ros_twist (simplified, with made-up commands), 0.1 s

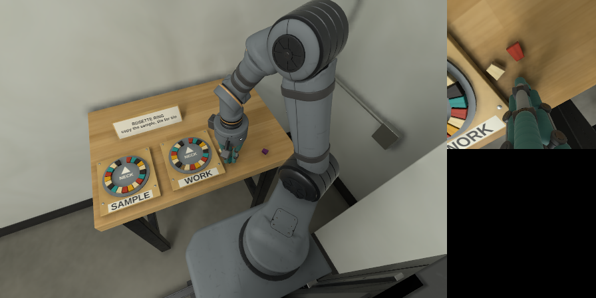R 378 -29 23, -1 0 -100, 18 -98 0, 17. Base. Head -22 56. Camera 6 143 682, 52 -21 -83, -37 -93 0

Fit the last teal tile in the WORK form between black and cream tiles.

twist: {linear: {x: 0.000, y: 0.001, z: 0.060}, angular: {x: 0.00, y: 0.00, z: 0.00}}
gripper: {position: 0.011}
cmd_vel: {linear: {x: 0.000, y: 0.000}, angular: {z: 0.00}}
head: {pan: 0.00, tilt: 0.00}
